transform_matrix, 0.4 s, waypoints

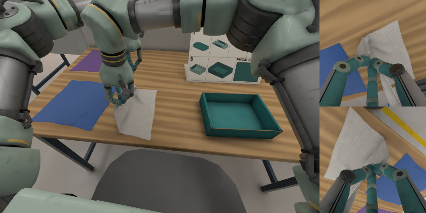R 388 192 954, 0 11 -99, -10 99 11, 0, tips 0 -4 147, 7 5 147, -8 2 147. L 593 210 954, 0 0 -100, 14 -99 0, 0, tips 0 4 148, 10 -7 147, -6 -5 147. Base. Head 9 49. Camera 104 14 1273, 65 10 -75, 15 -99 0
right matrix: -0.995 -0.096 -0.001 0.388 -0.096 0.990 0.108 0.192 -0.009 0.108 -0.994 0.954; gripper: 0.000; thumb: 0.000 -0.004 0.147; index: 0.007 0.005 0.147; middle: -0.008 0.002 0.147
left matrix: 0.991 0.136 -0.002 0.593 0.136 -0.991 -0.002 0.210 -0.003 0.002 -1.000 0.954; gripper: 0.000; thumb: 0.000 0.004 0.148; index: 0.010 -0.007 0.147; middle: -0.006 -0.005 0.147
base: 0.000 0.000 0.000
head: 0.149 0.849

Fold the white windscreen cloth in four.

right matrix: -0.995 -0.097 -0.003 0.388 -0.096 0.986 0.135 0.219 -0.011 0.135 -0.991 0.969; gripper: 0.002; thumb: 0.000 0.008 0.141; index: -0.008 -0.005 0.137; middle: 0.007 -0.004 0.138
left matrix: 0.991 0.137 -0.003 0.592 0.137 -0.991 0.000 0.235 -0.003 0.000 -1.000 0.969; thumb: 0.000 -0.011 0.140; index: -0.005 0.003 0.138; middle: 0.008 0.005 0.137
head: 0.152 0.850
